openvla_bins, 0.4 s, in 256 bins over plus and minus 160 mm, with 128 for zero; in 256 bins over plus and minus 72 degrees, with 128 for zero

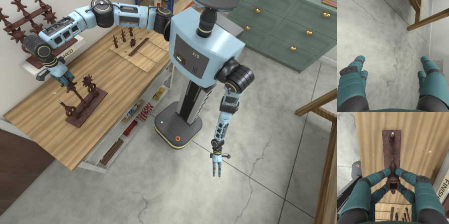R -518 -159 810, -9 41 91, -89 -45 11, 6, tips 19 -11 130, 19 12 131, -19 12 130, -19 -10 130. L 353 417 1171, 6 94 34, -24 34 -91, 112, tips 19 66 131, 19 -66 131, -19 -66 131, -19 66 131. Base. Camera 1827, 7 -43 -90

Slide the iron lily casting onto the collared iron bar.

126 141 155 128 128 128 0 128 128 128 128 128 128 128 128 128 128 128 128 128 128 128 128 128 128 255 128 128 128 128 128 128 128 128 128 128 128 128 128 128 128
